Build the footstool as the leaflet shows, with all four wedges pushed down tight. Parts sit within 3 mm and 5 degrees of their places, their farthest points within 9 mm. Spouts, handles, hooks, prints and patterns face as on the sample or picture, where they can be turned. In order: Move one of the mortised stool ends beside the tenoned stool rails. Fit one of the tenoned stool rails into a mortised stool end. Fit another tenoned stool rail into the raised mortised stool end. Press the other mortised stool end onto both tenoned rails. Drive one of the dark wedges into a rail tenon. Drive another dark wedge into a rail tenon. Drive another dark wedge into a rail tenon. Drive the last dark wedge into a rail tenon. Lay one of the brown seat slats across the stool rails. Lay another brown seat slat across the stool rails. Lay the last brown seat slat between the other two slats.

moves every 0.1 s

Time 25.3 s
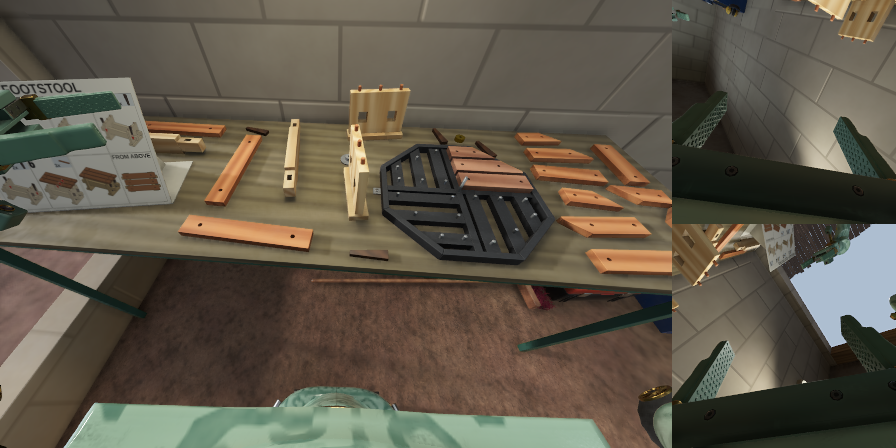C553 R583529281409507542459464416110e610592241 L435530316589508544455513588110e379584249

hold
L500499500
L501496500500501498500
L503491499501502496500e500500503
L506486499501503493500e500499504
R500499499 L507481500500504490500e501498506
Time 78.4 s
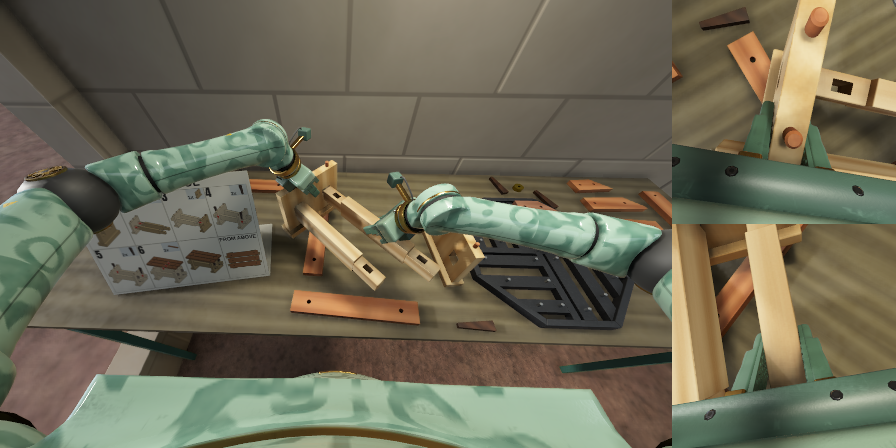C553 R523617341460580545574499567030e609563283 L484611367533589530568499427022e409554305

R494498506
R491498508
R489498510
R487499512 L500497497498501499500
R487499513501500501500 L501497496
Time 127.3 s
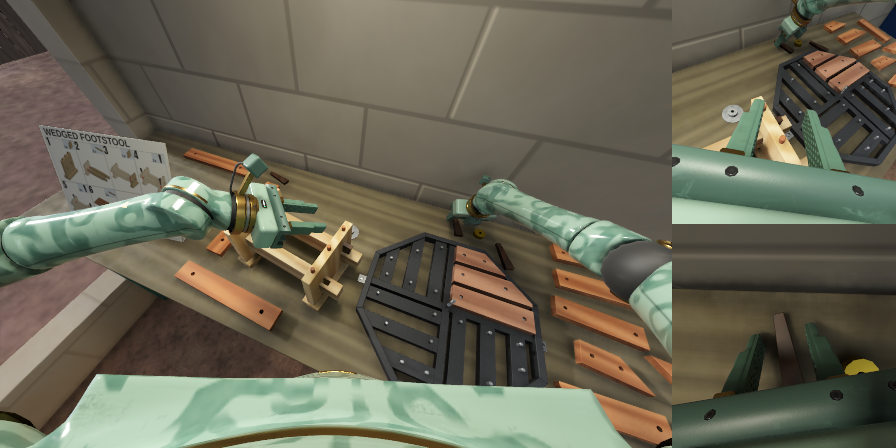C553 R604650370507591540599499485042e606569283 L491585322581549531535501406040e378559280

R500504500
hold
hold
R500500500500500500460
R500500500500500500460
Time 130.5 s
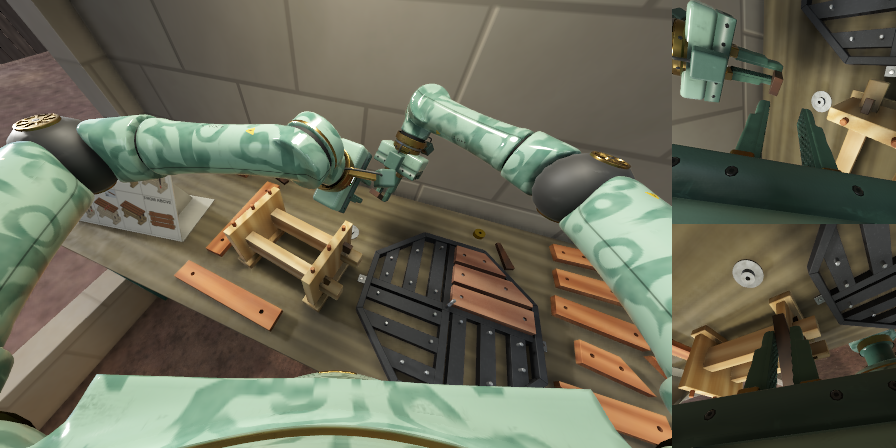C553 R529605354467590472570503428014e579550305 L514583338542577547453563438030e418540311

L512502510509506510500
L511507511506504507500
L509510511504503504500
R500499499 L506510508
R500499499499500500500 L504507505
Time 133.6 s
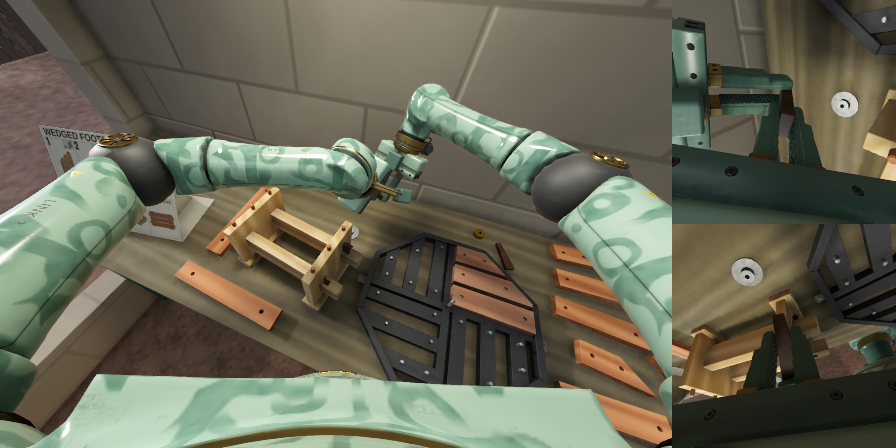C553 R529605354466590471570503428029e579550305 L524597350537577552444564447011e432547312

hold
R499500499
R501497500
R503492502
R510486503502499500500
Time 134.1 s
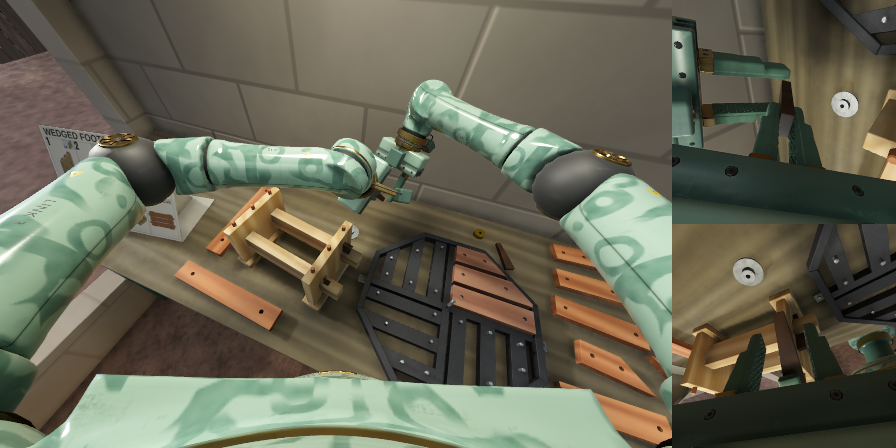C553 R530603355466590471570503428040e579549305 L524597350537577552444564447011e432547312

R520481503503497499500
R533483500506495497500 L497499500500500501500
R542490496509493495500 L491497501499500502500
R550495492511491494500e544493482 L481493503498500503500
R552498490512489494500 L468490505496500504500
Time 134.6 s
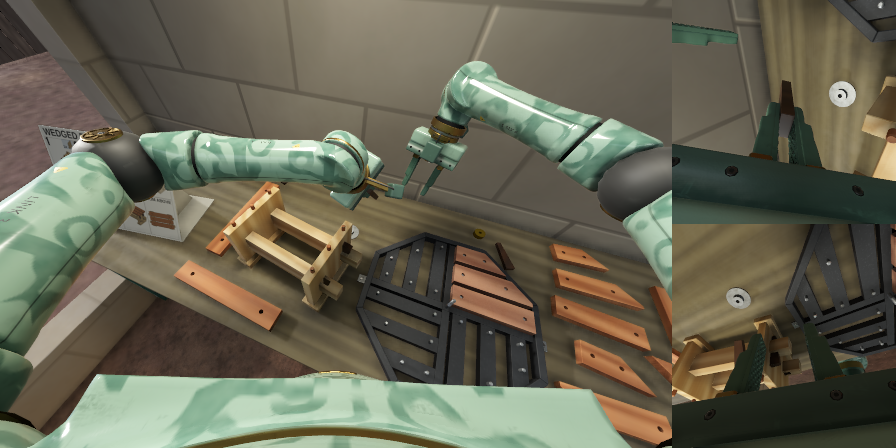C553 R552597353477596482579508439040e594544299 L517595351535579551442561445011e429545312

R553500490513489494500 L457487506495500506500
R553500491513489494500 L451485507495500507500
R553500491512489494500 L449484508494500507500
R554500490512489493500 L447483509494499508500
R554500490512490493500 L447484509494499508500
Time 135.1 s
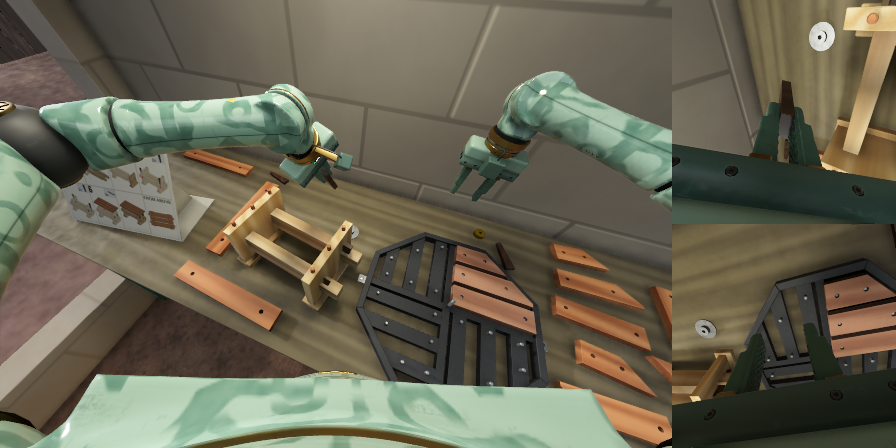C553 R581597347490600503591510459040e616545283 L491587356524587543435547440011e411536309

R553499491513490494500 L447486508493499508500
R553500491513489494500 L447489509492499508500
R552500491512489493500 L447493511491497507500
R549504491512490494500 L446497512490496507500
R543511492511492495500 L445499512489496507500
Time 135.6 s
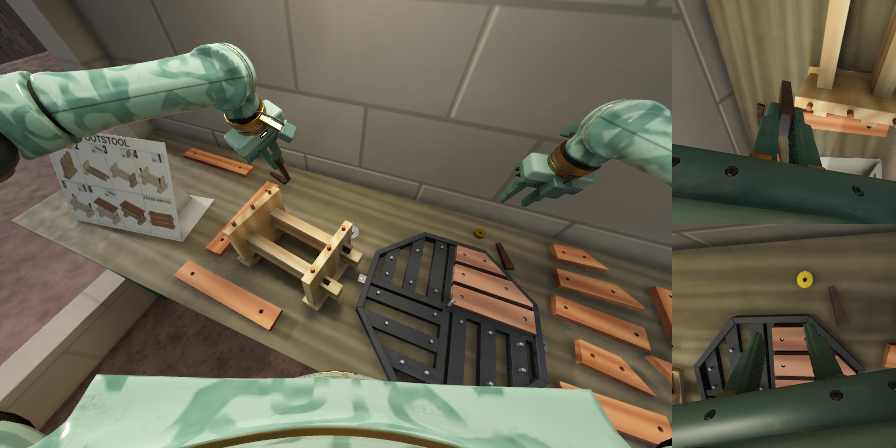C553 R609598342499597525598506479040e630545262 L462583362510595529433528431011e399530303

R537522494509493496500 L447502511488495507500
R528535495507494496500 L452507511488494506500
R521543496505496497500 L462517511489493504500
R518548497504496498500 L473529511489491502500
R517549497504496498500 L485536508489491501500e518513511
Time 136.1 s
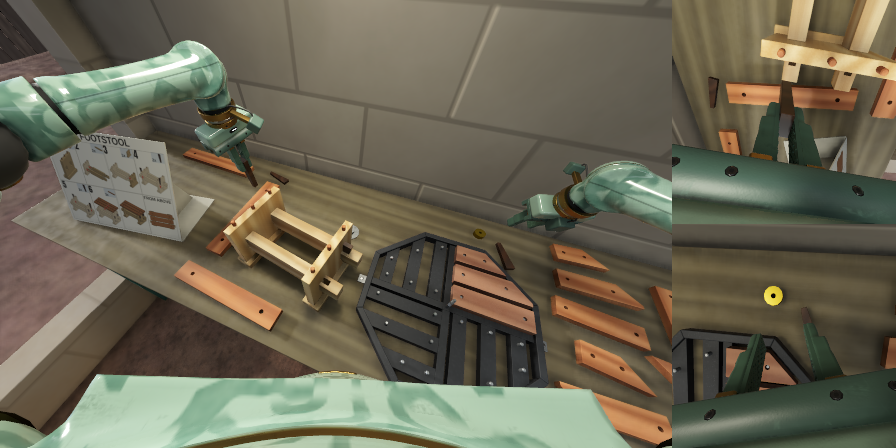C553 R623619340502594535599502490040e633548252 L441593368501600507442506419011e399532304

R517549496504497498500 L495538504491493501500
R515545497504498498500 L503534499495495500500
R510540498503498499500 L508526495
R506530499502499499500 L508517495500499500500
R502519500 L506511496
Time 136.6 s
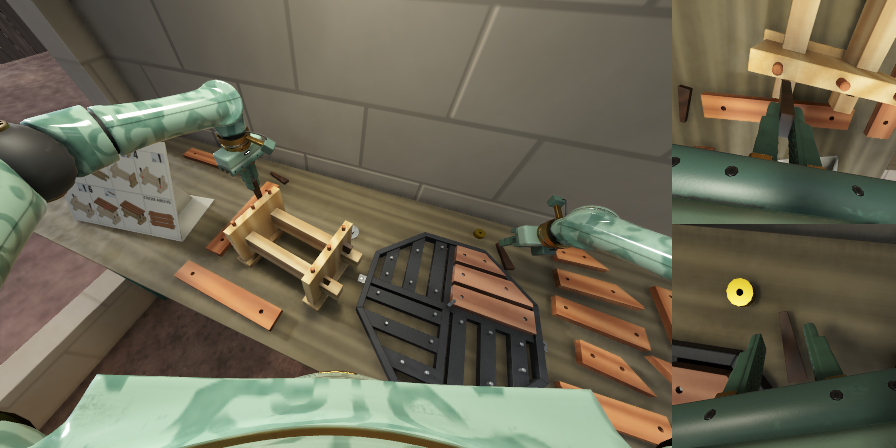C553 R629640339504592540600499494040e631556252 L444607367500600500447500415011e405540307

R500510501 L504506497
hold
hold
R500499499
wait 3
L500501499
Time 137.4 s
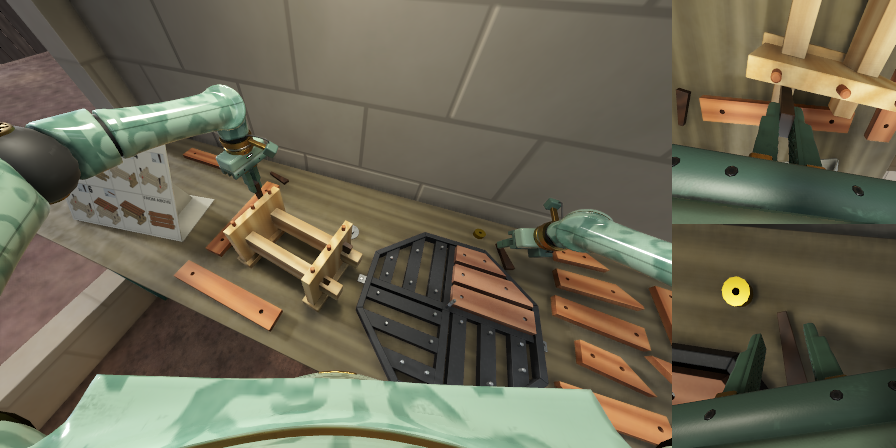C553 R629642339504591540600499494040e630557253 L444608367500600500447500415011e406540307

L501502499499500499500
L502503499
L502504499
L501505499
L500505499
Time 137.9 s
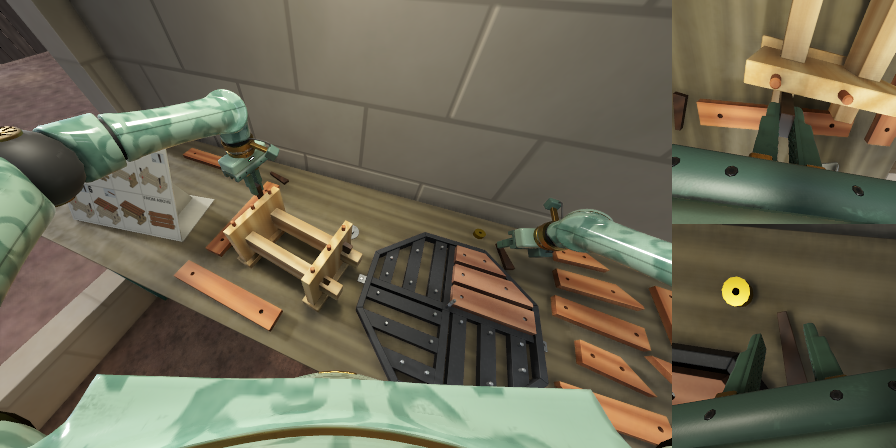C553 R629642339504591540600499494040e630557253 L445611366501600499447500415011e406542307

L500506499
L500506499
L500506499
L500506500
L500505500
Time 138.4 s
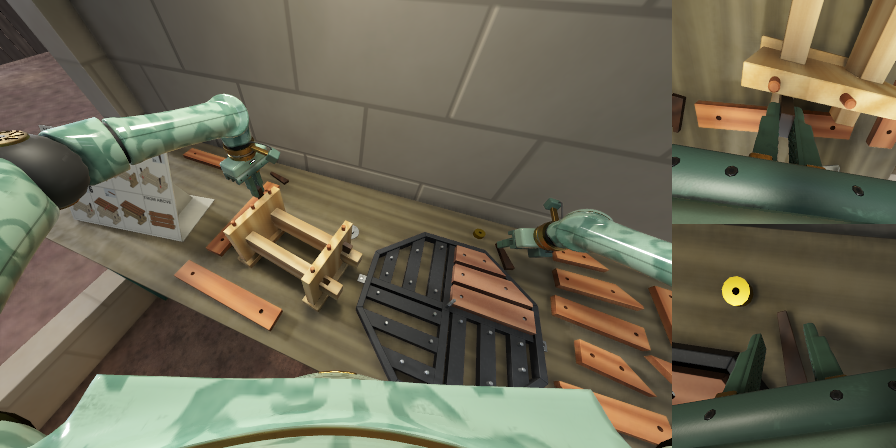C553 R629642339504591540600499494040e630557253 L445612367501600499447500415011e406543307

hold
hold
R500502501 L500507500501500500500
R500506501 L500510499
R500511502 L500516499501500501500
R500515503 L501522500
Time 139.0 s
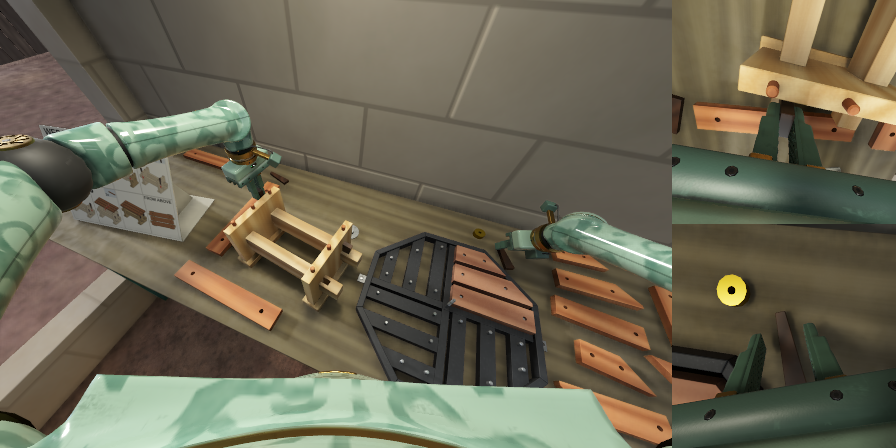C553 R629645340504591540600499494040e629559255 L445616367501600500447500415011e407544307

R500515503 L501525500
R500512502 L501523499
R500508501500500501500 L501519499
R500504501 L500514499
L500509500
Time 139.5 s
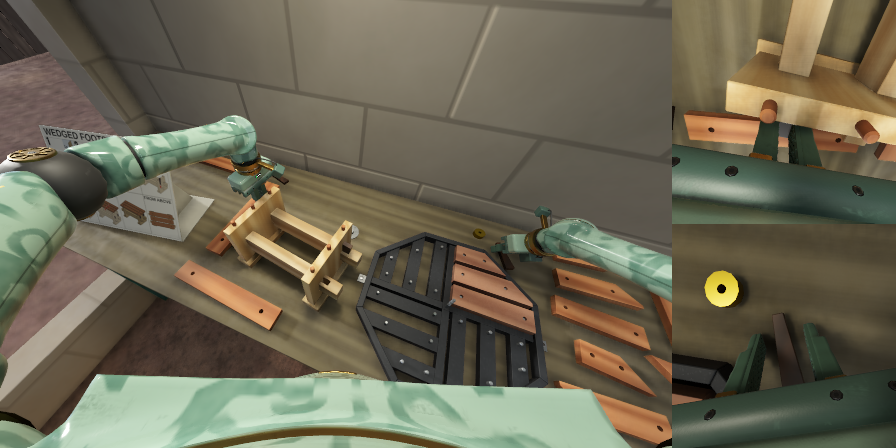C553 R629650340503591540600500494040e627562257 L445622366501600500447500415011e408548307

hold
R500500501500500499460
hold
hold
hold
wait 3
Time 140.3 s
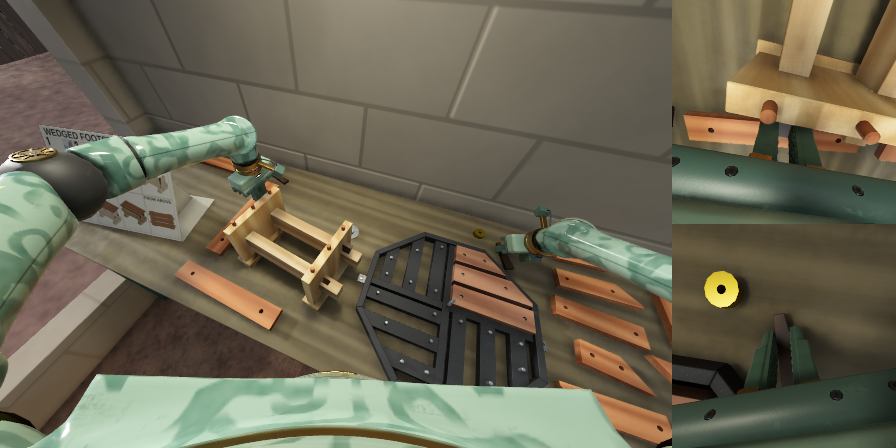C553 R629650340503591540600499494014e627562257 L446622366501600500447500415011e408549307

hold
R499500501
hold
hold
R500500501
Re500497502
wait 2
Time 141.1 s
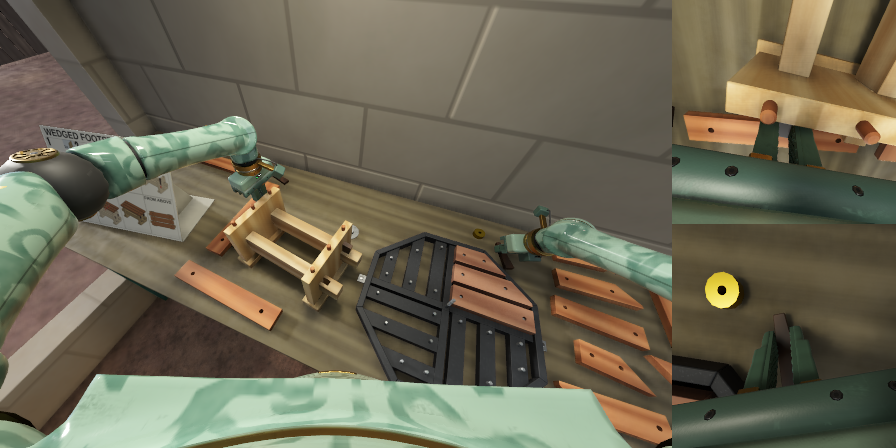C553 R629651341503591540600499494014e627562257 L446623366501600500447500415011e408549307

L499508500
L499509500
L499512500500500500500
L499513500
L500512500500500500500
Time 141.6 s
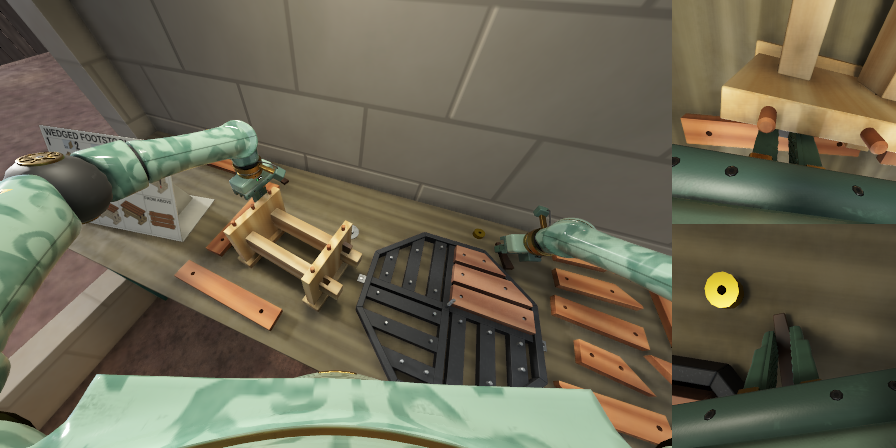C553 R629651341503591540600499494014e627562257 L446625366501600500447500415011e409550307

L500510500
L500509500
hold
hold
L500505500
L500504500
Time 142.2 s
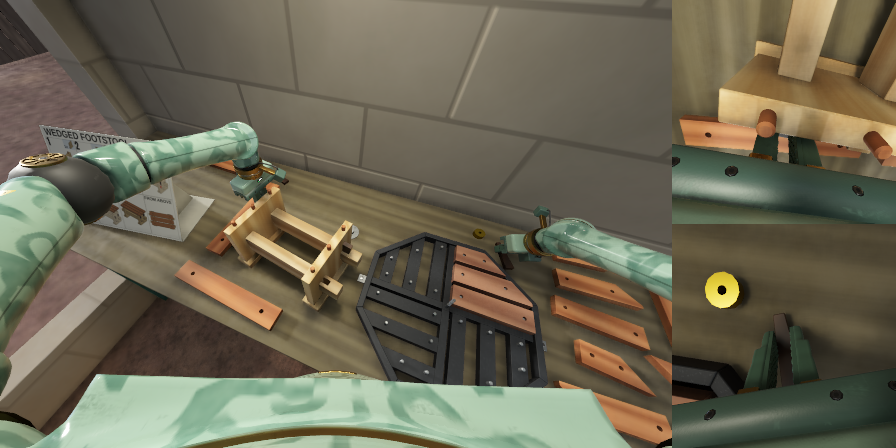C553 R629650341503591540600499494014e627562257 L446626366501600500447500415011e409551307

L500502500
L500501500500500500517
hold
hold
hold
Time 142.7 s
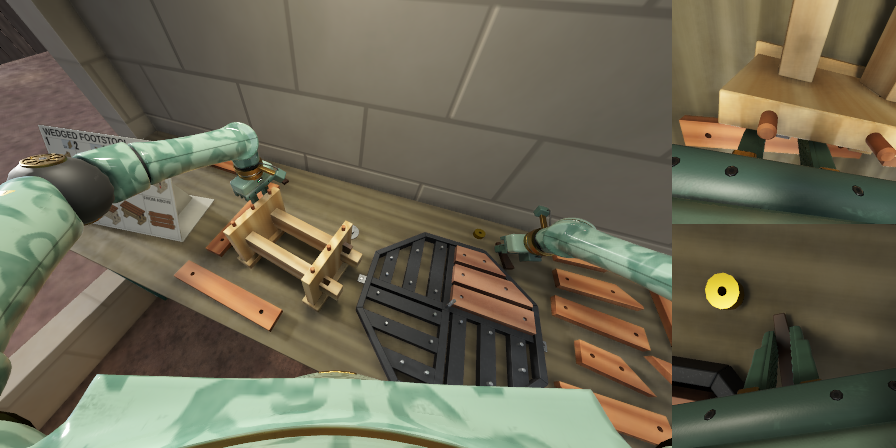C553 R629650340503591540600499494014e627562257 L446626366501600500447500415028e409551307

R500499500 L500498499
R500494499 L497493501
R499486498 L495486503
R499472497 L492474505e495483501
R499460497500500501500 L491462505500500500503
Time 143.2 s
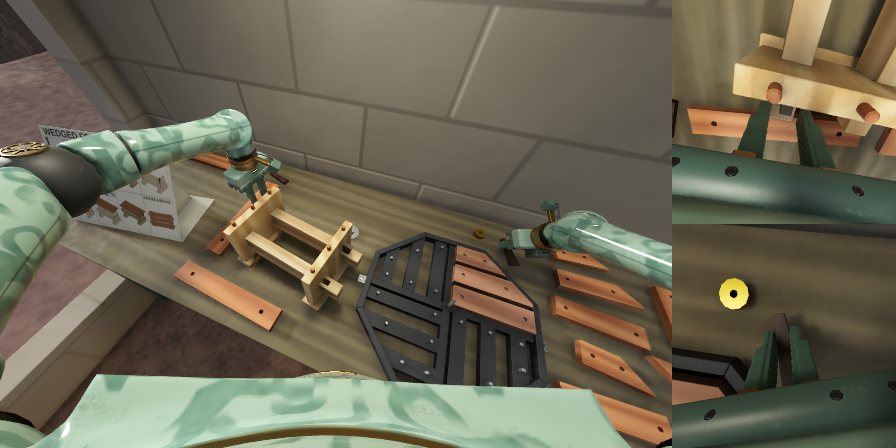C553 R629642340504591540600499493014e629558254 L443618367501600500447500415028e408547307

R498452498 L494452504501501500500
R496447500499500501500 L499448501501502499500
R493449501498501502500 L506451499502502499500
R489454502498503503500 L515457497503504498500
R479465504496505505500 L526469494506507497500
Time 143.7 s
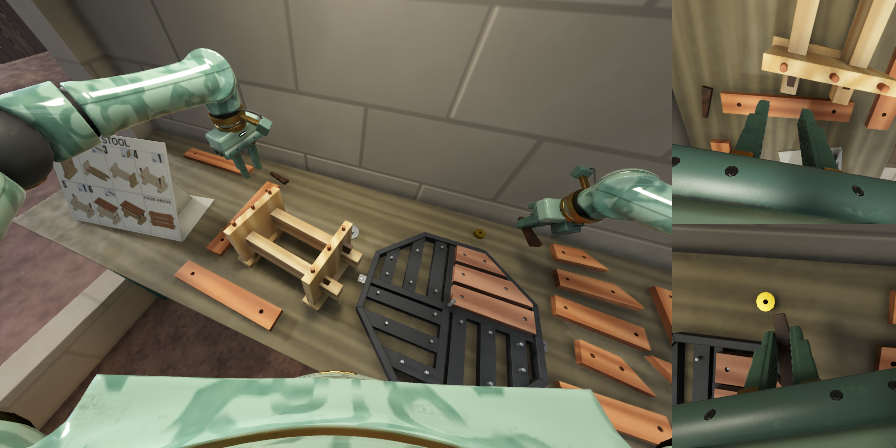C553 R625616340501592538599503490014e633548250 L447592367504600504442506418031e404534306

R468478507494507507500 L536481491508509496500
R458490509492509509500 L544492489510511494500e498498499
R451497510491510510500 L549497489511513493500e502502501
R448500510490511511500 L551499488512513493500e504506502
R448500510490512511500 L552499487512513493500
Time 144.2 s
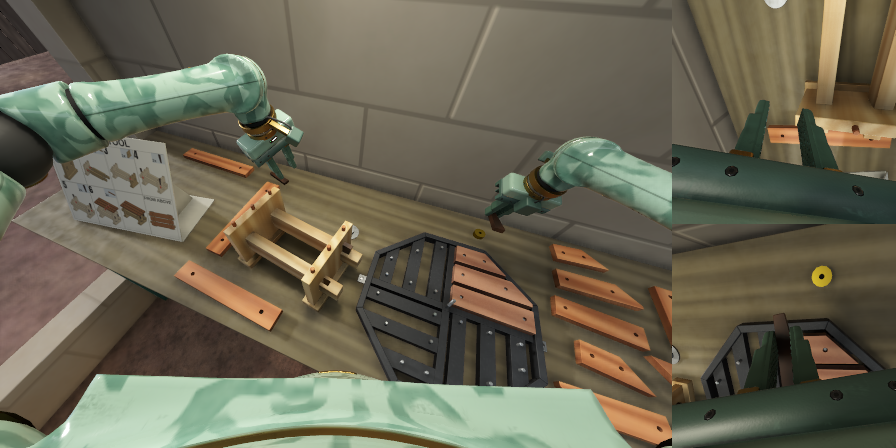C553 R600612346489596524594518470014e628551262 L472589361518596522428528436031e404533306

R448500510491512511500 L552500487512514493500
R448499510491511511500e481504529 L552499487512514493500
R448500510491511512500e479503530 L551498487512513493500
R448499510491511512500 L552498487512513493500
R449499510491511511500 L549500489511512494500
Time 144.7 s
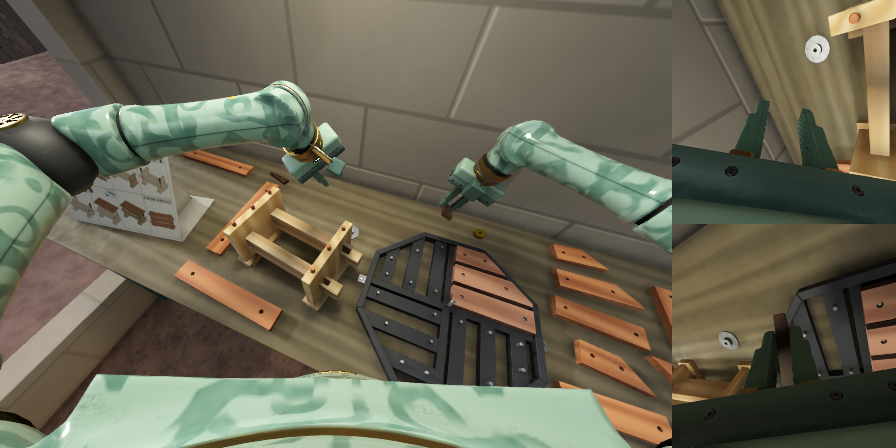C553 R572613352472595512580529447014e617554279 L500588354536586536420548464031e411539309

R449499511491512511500 L544503491510511495500
R448499511491512511500 L535508496508508496500
R447499511491511511500 L525512501505505497500
R447498511491511511500 L514512504
R448498511491512511500 L506508504
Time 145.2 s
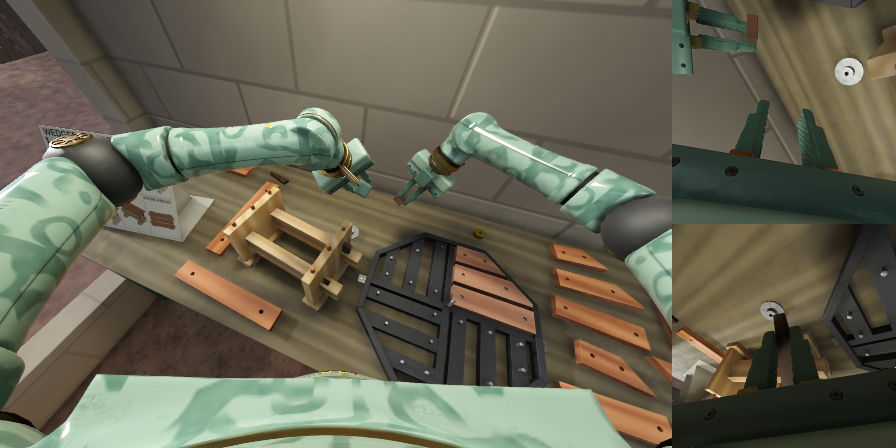C553 R543612359455589503559532426014e602557292 L515593353545580539420555478031e421546311

R452498510492511511500 L502504501
R457498509493510510500 L500501500
R470498506495507507500
R482499504497504504500
R492499501
